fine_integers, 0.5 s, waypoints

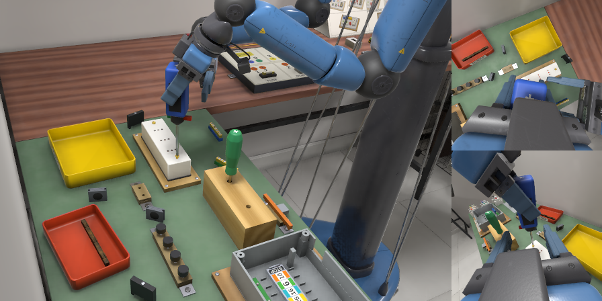R 495 21 197, 44 86 -26, 89 -45 0, 68. L 537 68 226, 45 -22 -86, -45 -89 0, 46. Base. Camera 738 907 684, -30 -76 -57, -95 31 8
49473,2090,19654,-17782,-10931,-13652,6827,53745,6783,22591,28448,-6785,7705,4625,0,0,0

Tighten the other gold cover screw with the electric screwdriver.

49521,2110,19627,-17807,-10915,-13659,6827,53781,6784,21658,28446,-6779,7642,3649,1,-6,-5
